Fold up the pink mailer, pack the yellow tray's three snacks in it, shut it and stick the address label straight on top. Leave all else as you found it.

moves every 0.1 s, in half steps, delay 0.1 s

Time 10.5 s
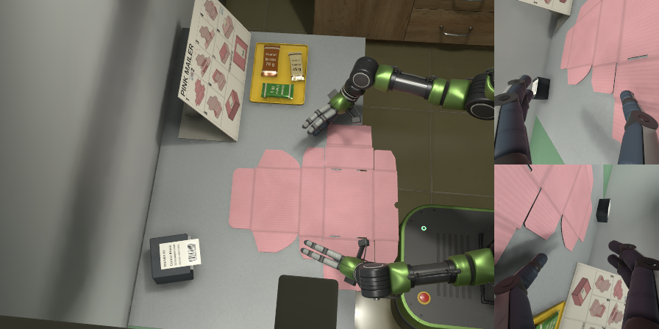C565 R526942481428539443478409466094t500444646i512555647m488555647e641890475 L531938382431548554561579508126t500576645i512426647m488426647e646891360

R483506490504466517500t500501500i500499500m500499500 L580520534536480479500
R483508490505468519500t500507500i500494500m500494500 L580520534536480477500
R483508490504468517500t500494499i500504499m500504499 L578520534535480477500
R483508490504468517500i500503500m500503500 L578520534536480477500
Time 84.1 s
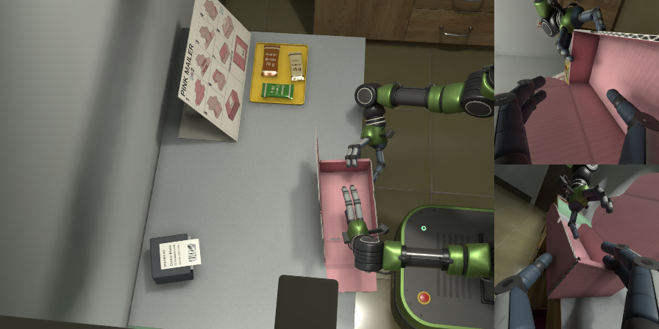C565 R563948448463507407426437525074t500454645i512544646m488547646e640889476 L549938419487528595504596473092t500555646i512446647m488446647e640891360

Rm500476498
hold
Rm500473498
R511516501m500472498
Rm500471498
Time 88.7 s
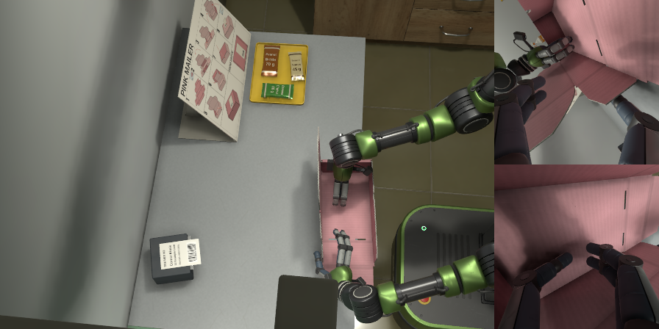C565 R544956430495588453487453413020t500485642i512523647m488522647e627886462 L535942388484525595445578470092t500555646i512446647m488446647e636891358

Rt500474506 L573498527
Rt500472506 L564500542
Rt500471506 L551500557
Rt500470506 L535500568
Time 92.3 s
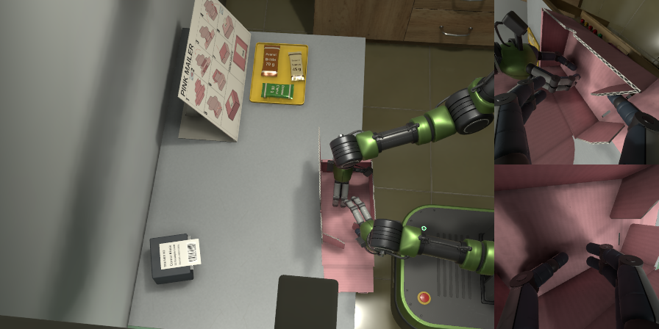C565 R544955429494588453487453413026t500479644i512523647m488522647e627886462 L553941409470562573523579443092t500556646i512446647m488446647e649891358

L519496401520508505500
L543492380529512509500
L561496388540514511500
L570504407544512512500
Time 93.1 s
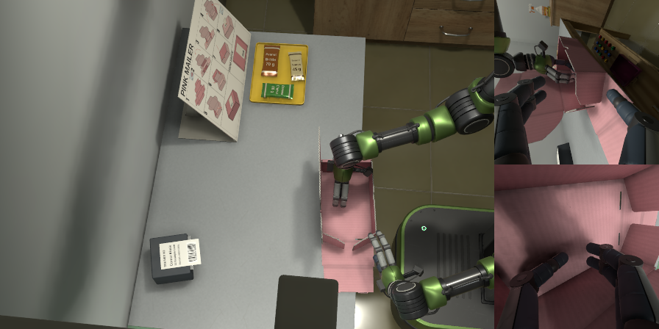C565 R544955429494588453487453413026t500479644i512523647m488522647e627886462 L568941383474527593511596475092t500555646i512446647m488446647e658889367

L493572489532500506500
L461552501517494510500
L444516508505492511500
L446482507500494510500
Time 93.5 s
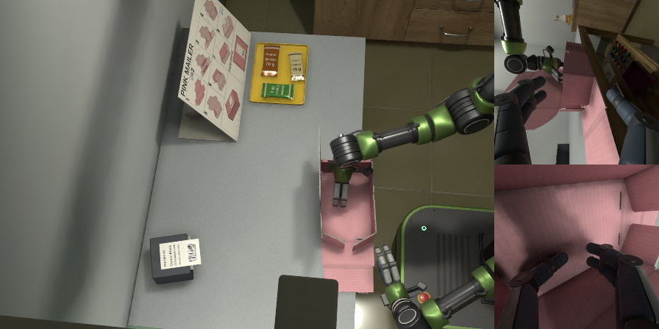C565 R544955429494588453487453413026t500479644i512523647m488522647e627886462 L568951380473508596506600493092t500555646i512446647m488446647e650891364

L459456508503502505500
L474438511508512500500
L481432517514520490500
L481434525519526479500
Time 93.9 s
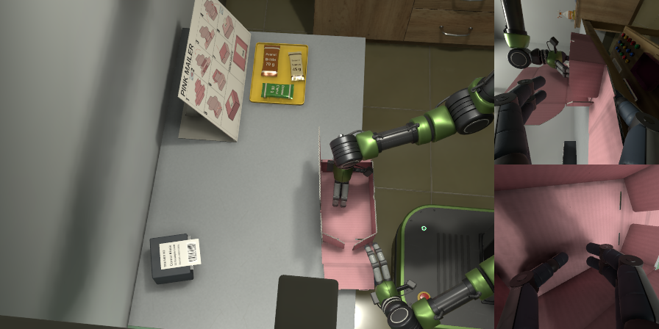C565 R544955429494588453487453413026t500479644i512523647m488522647e627886462 L562944381474505597503600495096t500560645i512446647m488446647e647891362

L481444540522526472500t500494501
L482452554521522468500
L486466553516514473500t500493501
L493480537510508483500t500493501
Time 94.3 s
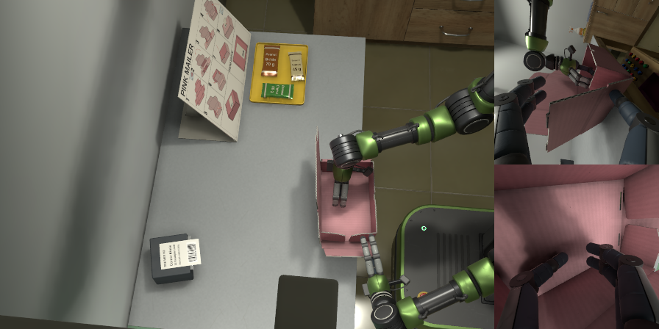C565 R544955429494588453487453413026t500479644i512523647m488522647e627886462 L559935387487497599518598505095t500558645i512446647m488446647e639891359

Lt500494500
L498498509t500495500
Lt500497500
hold
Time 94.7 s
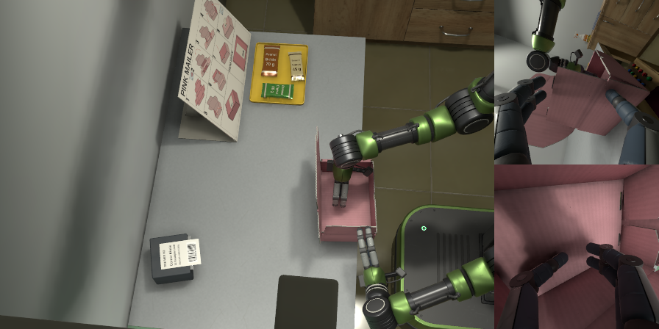C565 R544955429494588453487453413026t500479644i512523647m488522647e627886462 L559933390489495599523597508089t500553645i512446647m488446647e638891358

Lt500499500
L499502504500502502500t500494500i500503500m500503500
L502512508497508513500i500510500m500509500
L505524511494514524500m500504500
L505534513490520535500t500496500i500504499m500504499
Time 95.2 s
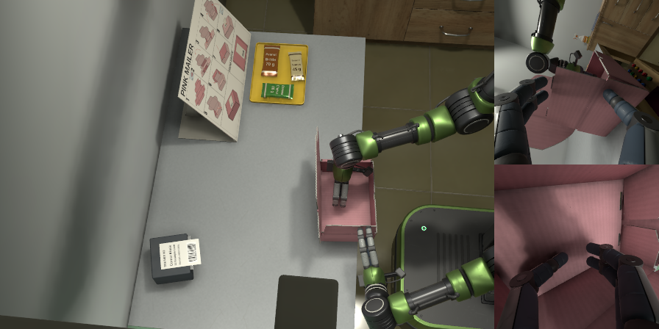C565 R544955429494588453487453413026t500479644i512523647m488522647e627886462 L559935391493495600518598506077t500547645i512453647m488452647e637891358

L506536515487522538500m500501500
L504526517476518529500t500494500i500502500m500505500
L501512522465512519500t500501500i500502500m500503500
L498500525457506509500
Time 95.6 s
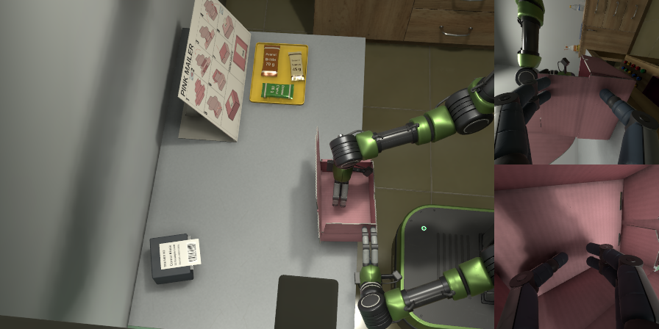C565 R544955429494588453487453413026t500479644i512523647m488522647e627886462 L560939393504506600501600494070t500542645i512455647m488455647e637891359

L494494524452502506500
L494494524451500502500
L492496525449498502500
L492500525449498502500
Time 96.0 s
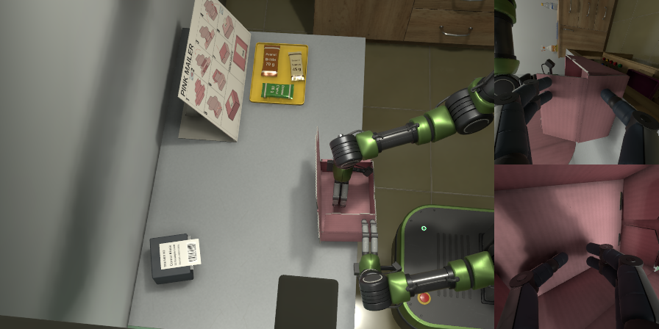C565 R544955429494588453487453413026t500479644i512523647m488522647e627886462 L559939396505533594498595467073t500546645i512456646m488456646e641891360

L492504525449500502500
L494508524451500502500
L492512525451500502500
L492518525451500502500
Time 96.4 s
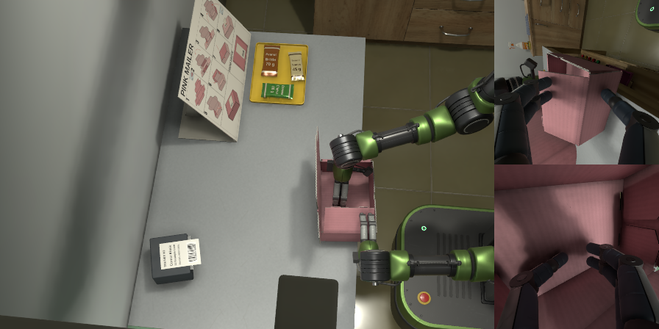C565 R544955429494588453487453413026t500479644i512523647m488522647e627886462 L559941399504557582497582443073t500546645i512456646m488456646e643891360

L491524523451500502500
L493532520457500502500
L492538516466498502500
L495532512478500501500m500500501
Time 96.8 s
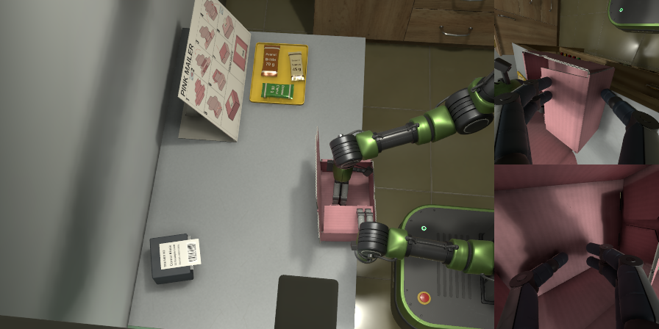C565 R544955429494588453487453413026t500479644i512523647m488522647e627886462 L557945402503575566496566425073t500546645i512456646m488456646e640891360

Li500500501
hold
L499504502m500501500
Li500501500
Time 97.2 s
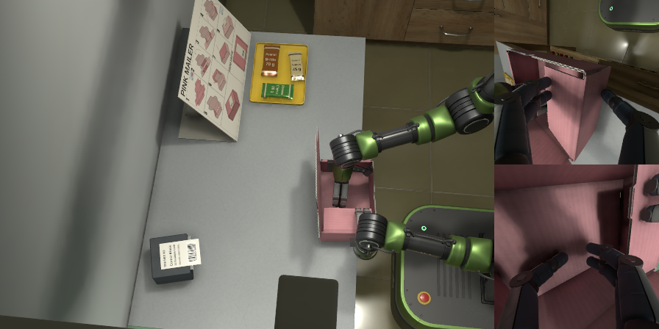C565 R544955429494588453487453413026t500479644i512523647m488522647e627886462 L557948402503578562496562422074t500546645i512455647m488455647e640891361

hold
Lm500501500
L499504502494500499500t500495500i500499500m500499500
L499508502486498501500
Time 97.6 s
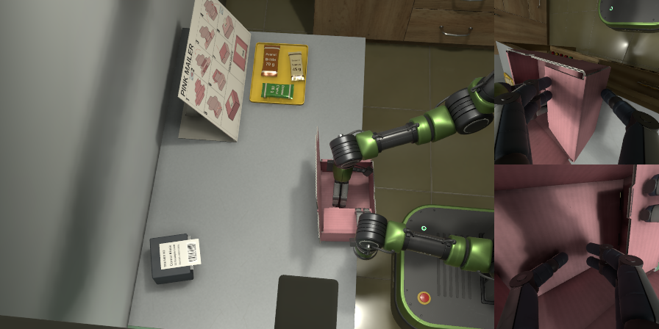C565 R544955429494588453487453413026t500479644i512523647m488522647e627886462 L557948402503579562496562421073t500545645i512455647m488455647e639891361

L499512502480498501500t500495501
L499514502476500502500t500495500i500506500m500506500
L499514502473500500500t500497500
L499512502473500500500t500496499i500508499m500508499
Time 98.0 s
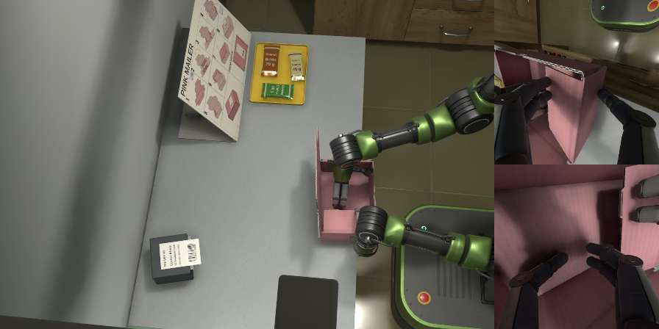C565 R544955429494588453487453413026t500479644i512523647m488522647e627886462 L557950402502585553496553416067t500540646i512456647m488456647e639891361

L498512500473500500500t500496499i500507499m500507499
L496512501473500500500t500495500
L496512501473500500500t500495500i500506500m500505500
L498512500473500500500t500495500m500505500
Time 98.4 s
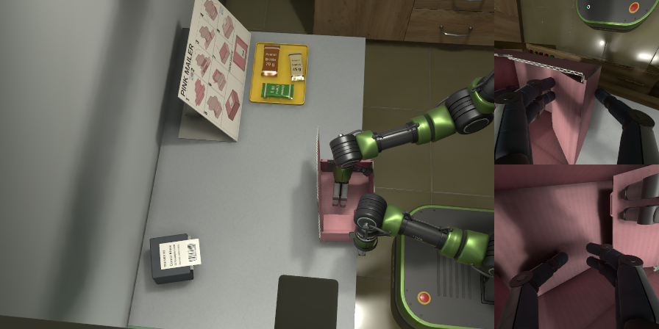C565 R544955429494588453487453413026t500479644i512523647m488522647e627886462 L557952402502592539496539408056t500535645i512462646m488462646e636891363

L498510499473500500500t500496499i500506500m500506500
L498510499473500500500t500496500i500506500m500506500
L498510499471500501500t500496500m500505500
L498510499471500501500i500505500m500505500
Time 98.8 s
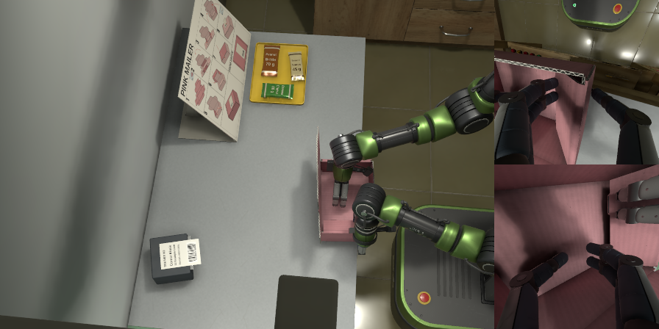C565 R544955429494588453487453413026t500479644i512523647m488522647e627886462 L557953401501597525495525403046t500530645i512467646m488467646e633890365

L498510499476500502500t500496500i500505500m500505500
L498506500i500505500m500505500
Lt500496500i500505500m500505500
Li500505500m500505500
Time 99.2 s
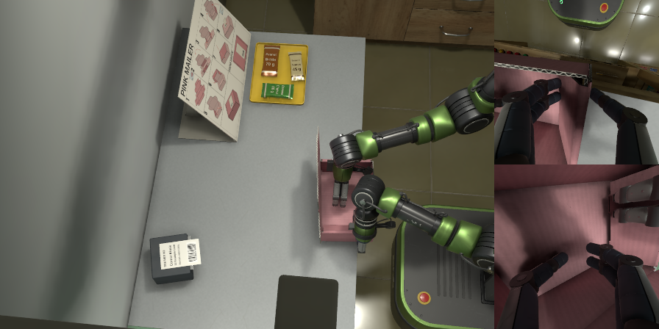C565 R544955429494588453487453413026t500479644i512523647m488522647e627886462 L557954400500599515495515401038t500526645i512471646m488471646e631890366

Lt500497500i500505500
R498500500500500500500 Lt500496499i500505499m500505499
Lt500495499i500506499m500506499
R499502502 Lt500494499i500506499m500506499
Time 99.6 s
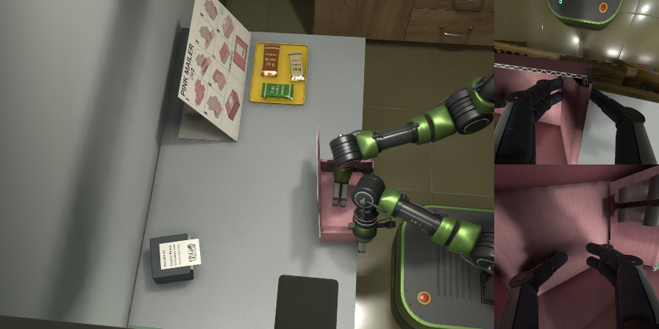C565 R543954429494588453487453413033t500472646i512523647m488522647e627886462 L556954400500599515495515401032t500523644i512474646m488474646e631890366

Lt500494499i500507499m500506499
Rt500476501 L500498502t500493498i500507499m500507499
R507516504t500479501 Lt500492498i500507499m500507499
R510522506t500482501 Lt500491497i500507498m500507498
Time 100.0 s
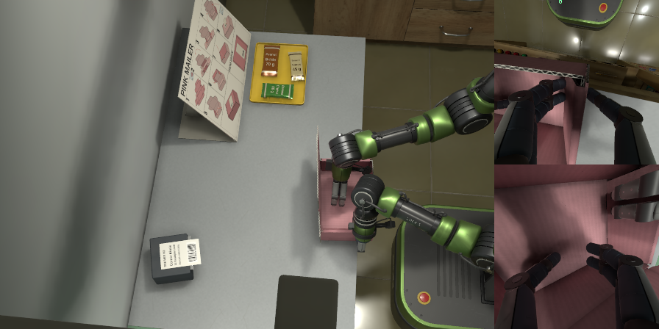C565 R543953429494589454487453412038t500467647i512523647m488522647e627886462 L556954400500599515495515401025t500520644i512478646m488478646e631890366

R511536512t500484501 Lt500490497i500507498m500507498
R514548515t500486501 L499500502498500500500t500489496i500507498m500507498
R514548513t500486502 L499502502490500500500t500488496i500507498
Rt500483503 L498502500484500500500t500487496i500508498m500508498
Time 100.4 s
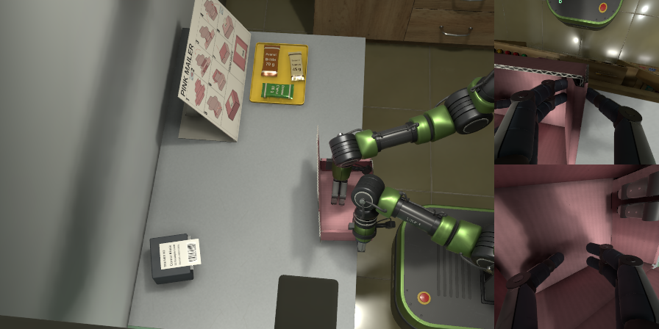C565 R543954431493589455487454412029t500476644i512523647m488522647e627886462 L556954400500599513495513401022t500519644i512480646m488480645e631890367

Rt500480504 L498504500477500499500t500486495i500508498
Rt500478505 L498504499477500499500t500486495i500509498m500509498
Rt500476505 L498502499t500485494i500510497m500510497
L497500497490500500500t500484493i500511497
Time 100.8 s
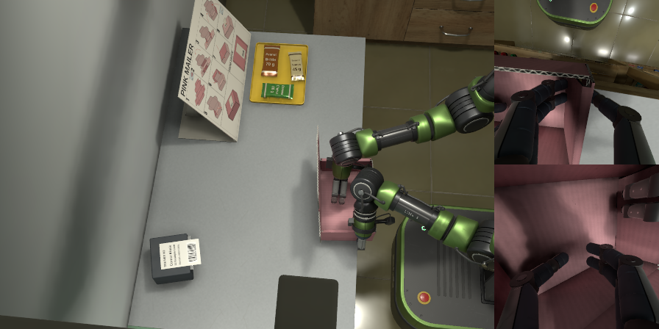C565 R543955432493589455488454412025t500480644i512523647m488522647e627886462 L556954400500600503495503400021t500519644i512480645m488480645e629890369

Rt500474506 L499496494
R511532493 L498494492t500482493i500512497m500511497
L498492492
Rt500473505 L498490492t500483493i500514496m500514496
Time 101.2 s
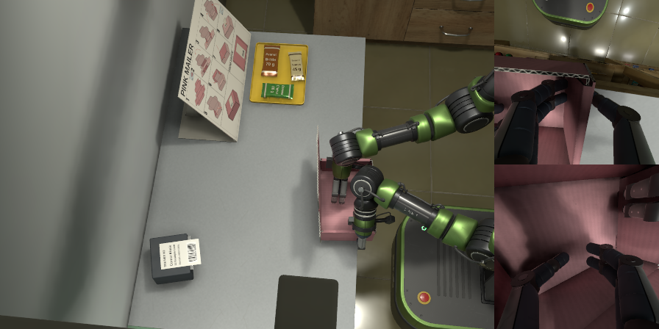C565 R543955432493589455487454412025t500481644i512523647m488522647e627886462 L556954400500600501495501400020t500517644i512479646m488480646e628890369

L498490492t500483492i500516494m500515495
Rt500472505 L498490490t500482492i500519494m500518494
Rt500471505 L498490490
L498488492t500482492i500519493m500519493
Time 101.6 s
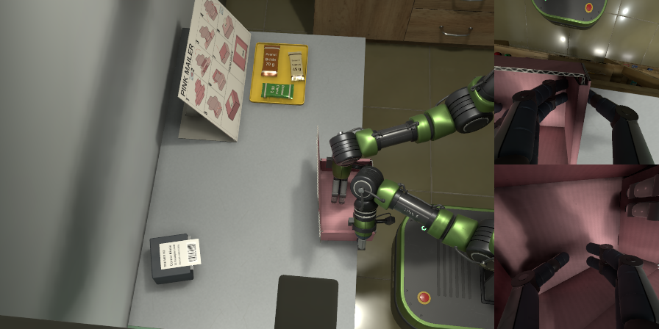C565 R543955432493589455487454412025t500480644i512523647m488522647e628886462 L556953398500600500495500400011t500512643i512483646m488483645e629890369

Lt500482491i500518493m500518493
Rt500470504 Lt500483491m500513495
L498494499t500482491i500515494m500514495
Rt500470504 Lt500481490i500516493m500515494
Rt500470504 Li500517493m500516493
Rt500470504 Lt500480489m500517492
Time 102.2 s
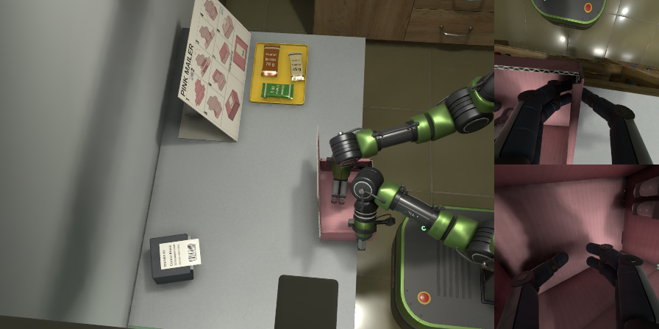C565 R543955432493589455487454412026t500479644i512523647m488522647e627886462 L556953398500600500495500400003t500509642i512488645m488488645e629890368

Rt500470504
Rt500469504
L498498500498500500500i500518491
L498502500496500501500
L498508500492500500500
L498512500492500500500
L499516502490500500500
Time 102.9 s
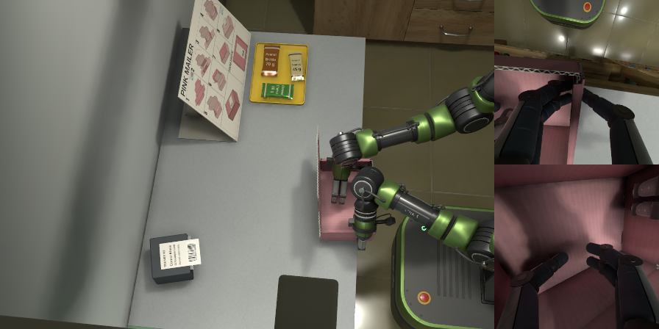C565 R543955432493589455488454412026t500479644i512523647m488522647e627886462 L556953398499600498495498400003t500509642i512488645m488488645e628889369

Rt500469503 L498520500492500500500
L498524500491500498500
L498528500491500498500
L498532500489500499500
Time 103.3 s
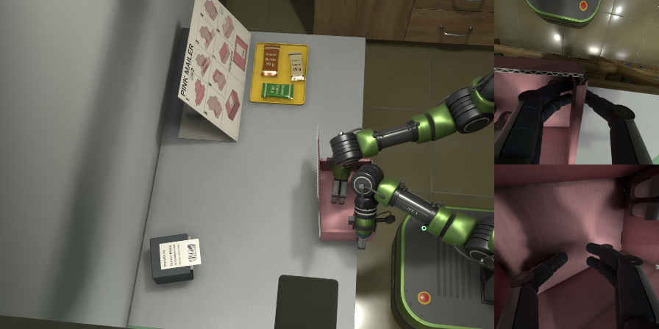C565 R543955432493589455488454412027t500478644i512523647m488522647e627886462 L556953398499600494496494400003t500509642i512489644m488489644e627889370

L498536500489500499500
L498536500
Rt500471504 Li500515494
hold
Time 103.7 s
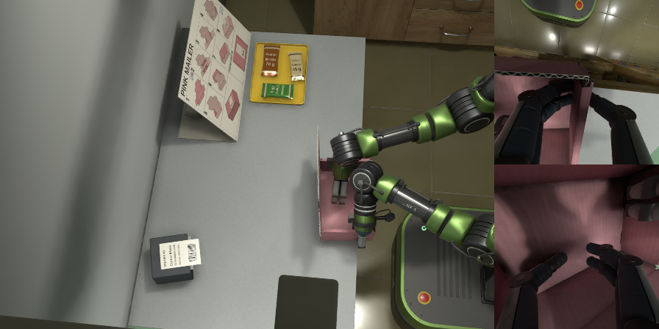C565 R543955431492589455488454412028t500478644i512523647m488522647e627886462 L556954399498599489496489401003t500511642i512491642m488491642e625889372

L499532496
hold
Rt500472504
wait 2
L500512498500500500500
R510530498 L500498502
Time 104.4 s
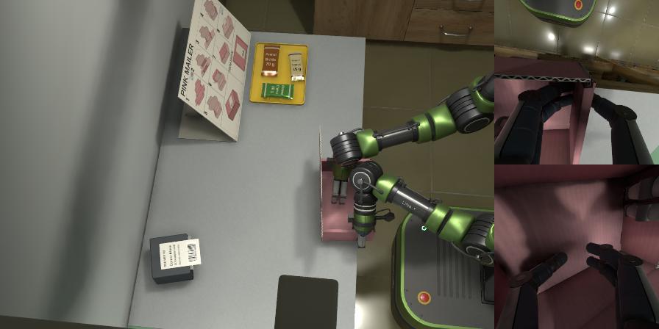C565 R543955431493589455488454412027t500478644i512523647m488522647e627886462 L556954399498599488496488401003t500511642i512491642m488491642e626889372

R510502500493504498500t500473504 L500496502
R510468506489506499500
R516438515482506500500t500474504
R520414524474502502500
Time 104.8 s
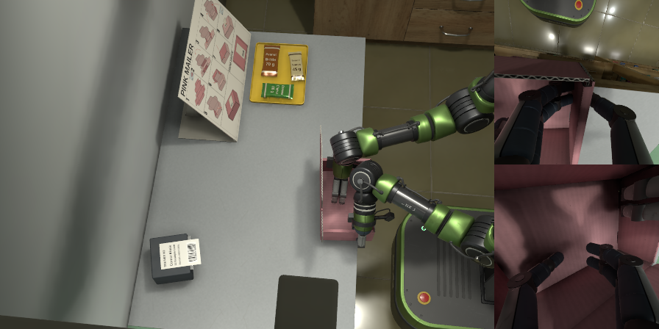C565 R544951432492587452486451414046t500459648i512523647m488522647e630888463 L556954399498599489496488401003t500511643i512490643m488490643e626889372

R523400527468498504500t500501500
R526398529468496504500t500519498 L505500495
R527420533476498504500t500522497 L500500473500502500500
R528442536486502501500t500516497 L493500448500506500500
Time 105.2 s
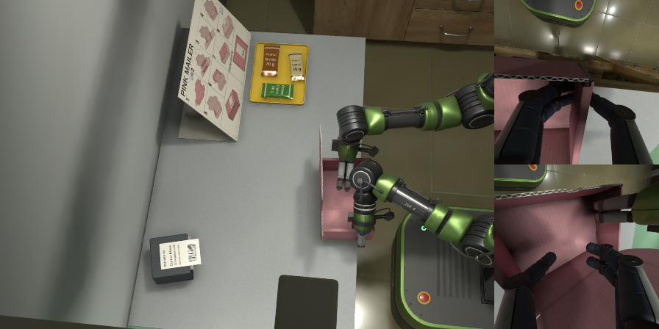C565 R547935436491578438488437423037t500468647i512523647m488522647e636889467 L556954398498599489496488401003t500511643i512490643m488490643e627889371

R530460540t500508498 L489502429500508500500
R531466542498504500500 L489502420498510500500
R531470542500504500500 L488500418499508502500
R530472540500504500500 L491500422498508500500
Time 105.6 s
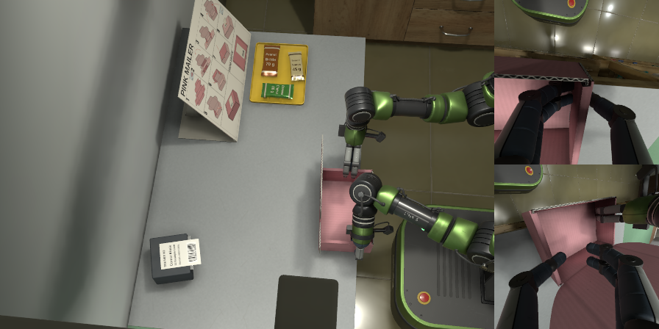C565 R552929443489576436486435425029t500476645i512523647m488522647e641890469 L554954386498599489491489401003t500511643i512490643m488490643e631890367

R522480530 L492500444
R512490516500502500500 L497500470498504500500
L500500490
hold
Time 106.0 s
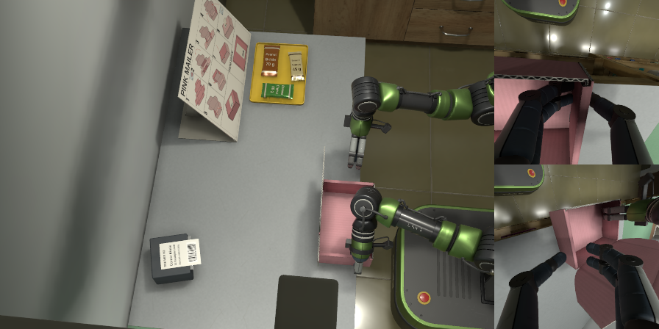C565 R554926447488576436485435425029t500476645i512523647m488522647e643890469 L553954379498599489488488401003t500511643i512490643m488490643e633890365

R502500500
hold
L502500500
hold
R504498499
R506498499 L502500500
Li500516493m500516493
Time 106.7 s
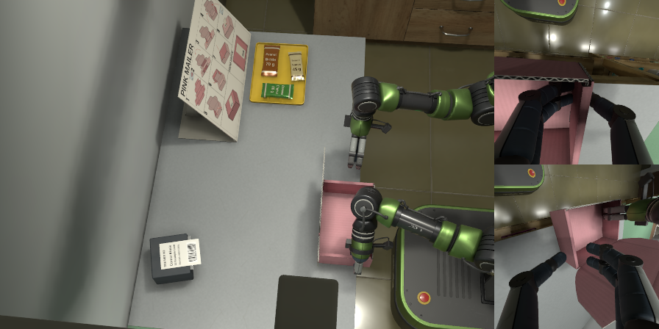C565 R554926447488576436485435425029t500476645i512523647m488522647e643890469 L553954379498599488488488401003t500511643i512490643m488490643e633890365

hold
hold
hold
B501498500
B504490500
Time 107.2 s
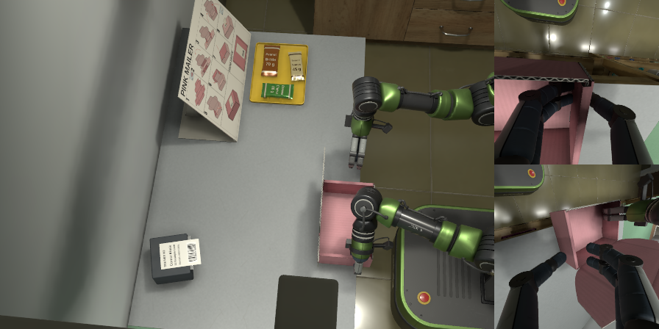C565 R555926447488576436485435425029t500476645i512523647m488522647e643890470 L553954379498599488488488401003t500511643i512490643m488490643e633890365

L502500500 B508477501
B512464501
B516454501
B519445501
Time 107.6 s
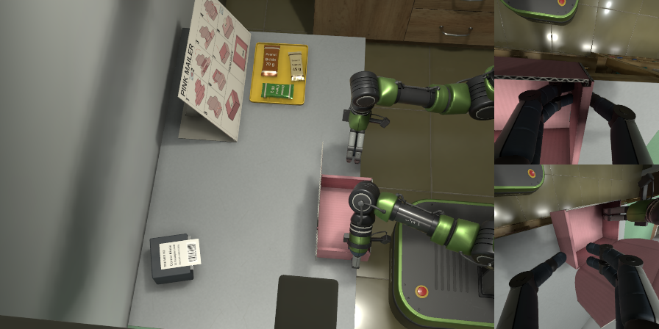C565 R553926456488577437485436425029t500476645i512523647m488522647e640890483 L551954389498599489488489401003t500511643i512490643m488490643e630890378

B521439501
B521437501
B521438501
B521441501
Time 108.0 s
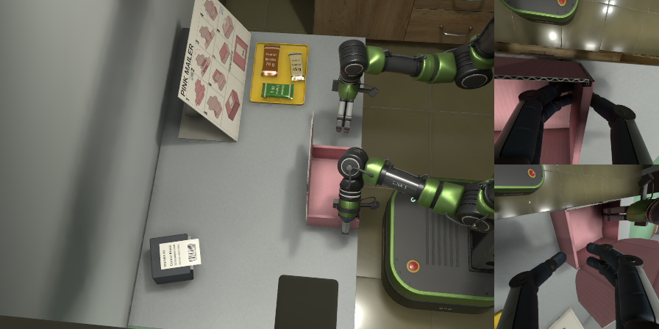C565 R547926479489576436485435425029t500476645i512523647m488522647e636890502 L545954412498599488489488401003t500511643i512490643m488490643e626890398

B519446501
B516455501
B512465501
B508477500
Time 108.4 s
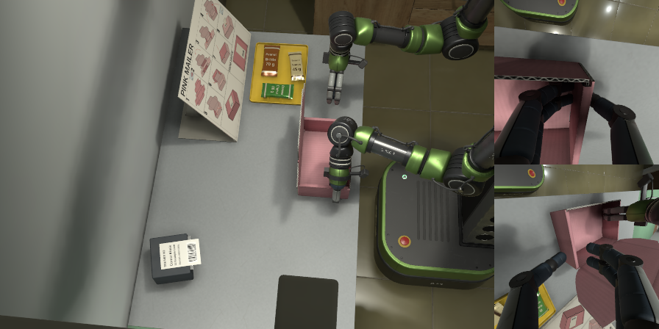C565 R542926505489576436486435425029t500476645i512523647m488522647e630890529 L540954437498599488489488401003t500511643i512490643m488490643e620890424

hold
hold
hold
hold
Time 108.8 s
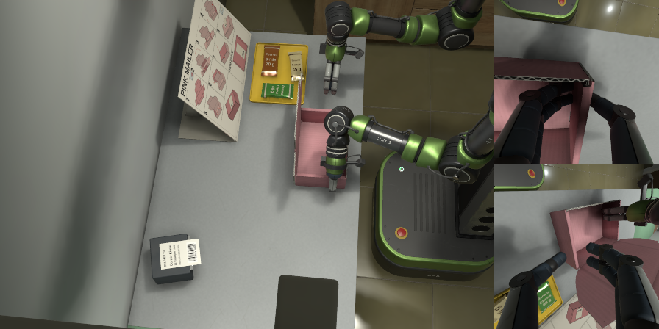C565 R541926508489576436486435425029t500476645i512523647m488522647e629890531 L539954440498599488489488401003t500511643i512490643m488490643e620890426

R499500504 L501500504500500500500
hold
hold
hold
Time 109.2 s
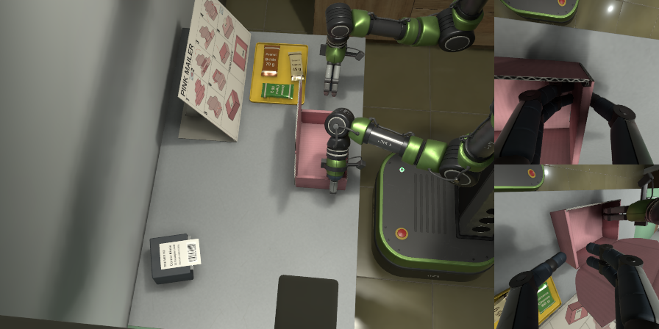C565 R541926508489576436486435425029t500476645i512523647m488522647e629890531 L539954441498599489489488401003t500511643i512490643m488490643e620890426

hold
L501500498
hold
hold
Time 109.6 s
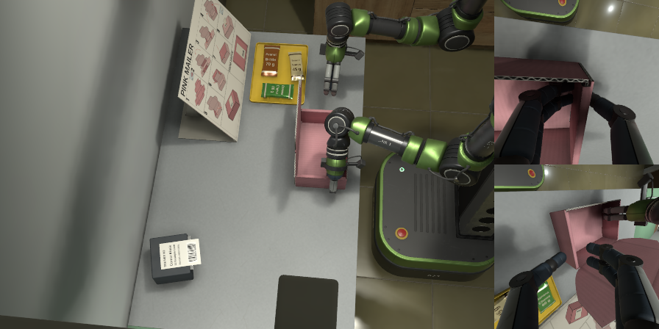C565 R541926508489576436486435425029t500476645i512523647m488522647e629890531 L539954441498599489489489401003t500511643i512490643m488490643e620890426

hold
L502498500t500488495i500508497m500508497
Lt500499500i500501500m500501500
Lt500501500i500499500m500499500
Lt500502500i500497500m500497500
Lt500503499i500496500m500496500
